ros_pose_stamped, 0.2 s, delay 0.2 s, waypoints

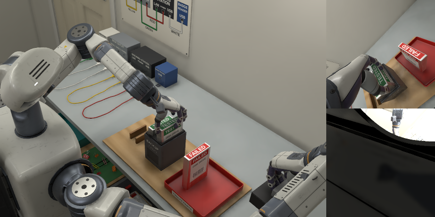R 477 -488 254, -1 0 -100, 0 100 0, 11, tips 15 31 124, 22 57 125, 4 58 125, -13 57 122, -28 54 109. L 473 -62 185, -2 1 -100, -98 19 2, 75, tips 15 -4 125, 21 -73 125, 3 -114 123, -13 -111 120, -27 -91 108. Base. Camera -154 -748 998, 52 59 -62, 76 -65 1
right_pose: {position: {x: 0.4774, y: -0.4882, z: 0.2544}, orientation: {x: -0.002, y: -1.000, z: 0.000, w: 0.003}}
right_gripper: {position: 0.0111}
right_thumb: {thumb_x: 0.0150, thumb_y: 0.0315, thumb_z: 0.1242}
right_index: {index_x: 0.0216, index_y: 0.0573, index_z: 0.1255}
right_middle: {middle_x: 0.0038, middle_y: 0.0580, middle_z: 0.1254}
right_ring: {ring_x: -0.0130, ring_y: 0.0572, ring_z: 0.1218}
right_little: {little_x: -0.0278, little_y: 0.0544, little_z: 0.1095}
left_pose: {position: {x: 0.4734, y: -0.0619, z: 0.1855}, orientation: {x: 0.638, y: -0.770, z: -0.009, w: 0.005}}
left_gripper: {position: 0.0747}
left_thumb: {thumb_x: 0.0145, thumb_y: -0.0040, thumb_z: 0.1250}
left_index: {index_x: 0.0213, index_y: -0.0734, index_z: 0.1249}
left_middle: {middle_x: 0.0035, middle_y: -0.1139, middle_z: 0.1229}
left_ring: {ring_x: -0.0128, ring_y: -0.1110, ring_z: 0.1198}
left_little: {little_x: -0.0272, little_y: -0.0914, little_z: 0.1084}
base: {forward: 0.0000, left: 0.0000, turn_left: 0.000}

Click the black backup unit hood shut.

right_pose: {position: {x: 0.4766, y: -0.4879, z: 0.2552}, orientation: {x: -0.004, y: -1.000, z: 0.000, w: -0.002}}
right_gripper: {position: 0.0000}
right_thumb: {thumb_x: 0.0157, thumb_y: 0.0488, thumb_z: 0.1179}
right_index: {index_x: 0.0200, index_y: 0.0450, index_z: 0.1206}
right_middle: {middle_x: 0.0041, middle_y: 0.0549, middle_z: 0.1242}
right_ring: {ring_x: -0.0124, ring_y: 0.0557, ring_z: 0.1209}
right_little: {little_x: -0.0277, little_y: 0.0543, little_z: 0.1094}
left_pose: {position: {x: 0.4721, y: -0.0623, z: 0.1589}, orientation: {x: 0.638, y: -0.770, z: -0.009, w: 0.001}}
left_gripper: {position: 0.0601}
left_thumb: {thumb_x: 0.0149, thumb_y: -0.0451, thumb_z: 0.1181}
left_index: {index_x: 0.0196, index_y: -0.0684, index_z: 0.1240}
left_middle: {middle_x: 0.0065, middle_y: -0.0890, middle_z: 0.1259}
left_ring: {ring_x: -0.0104, ring_y: -0.0986, ring_z: 0.1229}
left_little: {little_x: -0.0275, little_y: -0.0930, little_z: 0.1084}
base: {forward: 0.0000, left: 0.0006, turn_left: 0.000}
